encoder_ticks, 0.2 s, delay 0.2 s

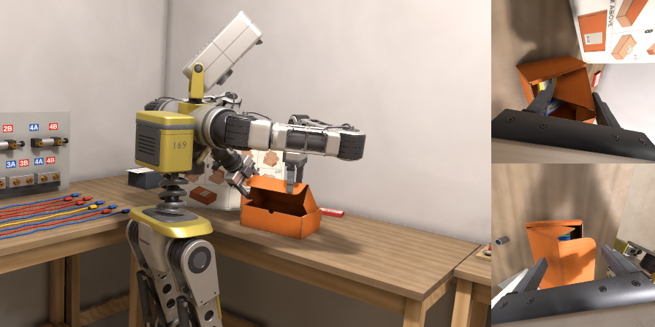R joints 86 48 -83 124 90 -94 138, 354 -154 172, 1 1 -100, -88 -48 -1, 102. L joints 100 1 -119 136 -136 98 57, 325 16 132, 72 -2 -69, 69 9 72, 68. Torso joints 465. Base. Camera -927 -1347 538, 65 74 -17, 75 -65 7
3031,2592,1100,3463,3067,977,3615,102,3185,2057,696,3598,506,3167,2693,68,465,0,0,2048

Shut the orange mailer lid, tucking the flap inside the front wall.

3028,2579,1096,3458,3065,975,3623,102,3188,2062,699,3597,519,3165,2683,80,465,0,0,2048
